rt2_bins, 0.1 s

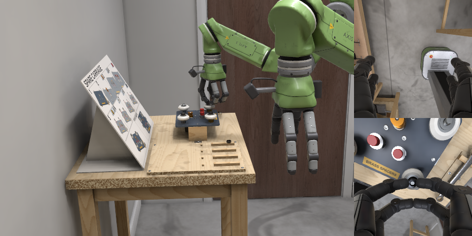R 485 -371 901, 0 0 -100, 47 -88 0, 9, tips 18 -13 131, 18 12 131, -18 7 128, -18 -6 128. L 386 363 1009, 0 0 -100, 0 -100 0, 126, tips 18 74 147, 18 -74 147, -18 -74 147, -18 74 147. Base. Camera 584 1164 1336, 2 -95 -30, -100 -1 -5

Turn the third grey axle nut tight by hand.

0 128 128 128 128 128 128 255 128 127 128 129 129 129 128 128 128 128 128 128 128 128 128 128 128 128 0 128 128 128 128 128 128 128 128 128 128 128 128 128 128 128
